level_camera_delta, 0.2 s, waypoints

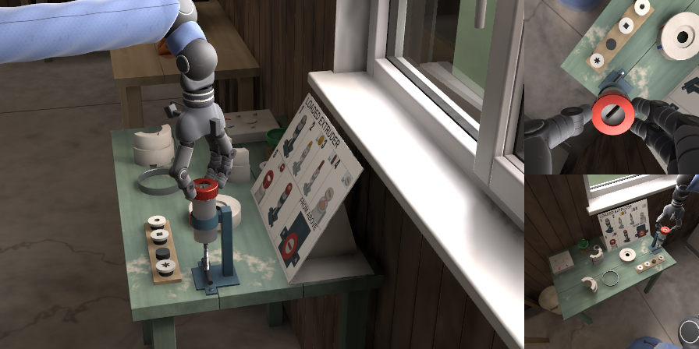R -123 754 1391, 0 100 0, 64 0 77, 49, tips 0 -36 177, 15 35 177, -15 35 177. Base. Camera 990, 0 47 88, 100 0 0

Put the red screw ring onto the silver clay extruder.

R500501500500545500486t500520495i500485496m500485496 B500500500
